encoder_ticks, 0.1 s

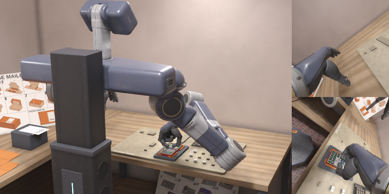R joints 48 48 -75 107 70 -87 -37, 390 -90 43, 1 -11 -99, 7 99 -11, 5, tips 17 32 107, 18 62 108, 7 43 74, -10 40 65, -22 39 59. L joints 7 25 8 128 9 -101 -9, 467 251 161, 26 0 -97, -97 0 -26, 96, tips 15 12 123, 21 -106 124, 4 -106 125, -13 -107 122, -28 -104 102. Torso joints 520. Base. Camera -1191 -782 760, 86 44 -28, 45 -89 -2
2596,2598,1191,3268,2843,1054,1625,5,17,32,107,18,62,108,7,43,74,-10,40,65,-22,39,59,2130,2328,2134,3501,2152,896,1941,96,15,12,123,21,-106,124,4,-106,125,-13,-107,122,-28,-104,102,520,0,0,2048

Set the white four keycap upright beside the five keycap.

2642,2609,1242,3186,2927,1042,1495,5,18,32,107,17,62,108,7,43,74,-10,41,66,-21,39,59,2130,2328,2134,3500,2152,896,1942,96,15,12,123,21,-106,124,4,-106,125,-13,-107,122,-28,-104,102,520,0,0,2048
